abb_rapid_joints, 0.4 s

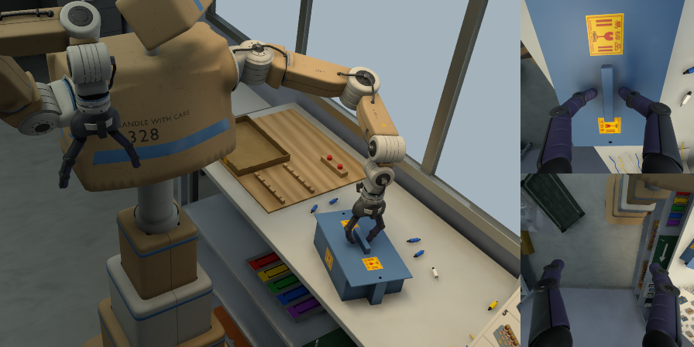R joints 154 31 -105 117 -84 57 82, 266 -221 510, 0 0 -100, 0 100 0, 126, tips 0 -74 146, 0 74 147. L joints 72 61 -93 82 -71 -5 4, 360 464 110, -1 -1 -100, 30 95 -2, 31, tips 0 25 146, 0 -23 147. Torso joints 645. Base. Camera 1201 -495 1222, -66 46 -59, 53 84 7
T_ROB_R: MoveAbsJ [153.9,30.5,-104.6,116.9,-84.1,56.9,82.1], vmax, fine, tool0;
T_ROB_R: g_MoveTo 126.1;
T_ROB_R: Set_thumb [0.0,-74.4,146.1];
T_ROB_R: Set_index [0.0,73.6,146.7];
T_ROB_L: MoveAbsJ [72.4,60.6,-93.1,82.2,-70.6,-5.2,3.5], vmax, fine, tool0;
T_ROB_L: g_MoveTo 31.2;
T_ROB_L: Set_thumb [0.0,25.2,146.2];
T_ROB_L: Set_index [0.0,-22.7,146.6];
Set_torso [644.5];
Set_base [0.0,0.0,0.0];

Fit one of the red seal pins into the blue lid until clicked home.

T_ROB_R: MoveAbsJ [154.0,30.6,-104.5,117.0,-84.1,57.0,82.2], vmax, fine, tool0;
T_ROB_L: MoveAbsJ [70.2,76.4,-91.2,100.4,-70.5,-7.5,8.2], vmax, fine, tool0;
T_ROB_L: g_MoveTo 11.8;
T_ROB_L: Set_thumb [0.0,21.8,145.9];
T_ROB_L: Set_index [0.0,-22.5,146.5];
Set_base [0.2,0.0,0.0];
